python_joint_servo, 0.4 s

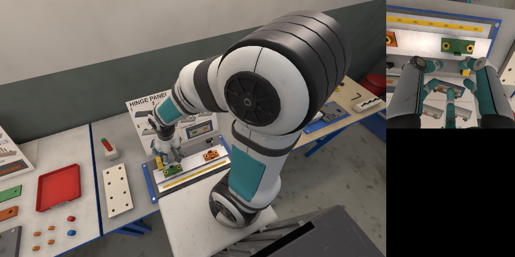R joints -21 2 143 1 35 -21, 354 118 143, 1 1 -100, 75 67 1, 58, tips 0 -37 146, 36 -11 146, 22 30 146, -22 30 146, -34 -11 146. Torso joints 733. Base. Head -23 55. Camera 6 159 818, 52 -23 -82, -40 -92 0
arm.servo_j([-0.373, 0.028, 2.497, 0.012, 0.608, -0.366])
arm.gripper.move(0.058)
arm.move_thumb(0.000, -0.037, 0.146)
arm.move_index(0.036, -0.011, 0.146)
arm.move_middle(0.022, 0.030, 0.146)
arm.move_ring(-0.022, 0.030, 0.146)
arm.move_little(-0.034, -0.011, 0.146)
torso.move(0.733)
base.move(0.000, 0.000, 0.000)
head.move(-0.409, 0.968)

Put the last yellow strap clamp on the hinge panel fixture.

arm.servo_j([-0.064, -0.062, 2.503, 0.004, 0.703, -0.905])
arm.gripper.move(0.061)
arm.move_thumb(0.000, -0.038, 0.146)
arm.move_index(0.036, -0.012, 0.147)
arm.move_middle(0.023, 0.031, 0.146)
arm.move_little(-0.036, -0.012, 0.147)
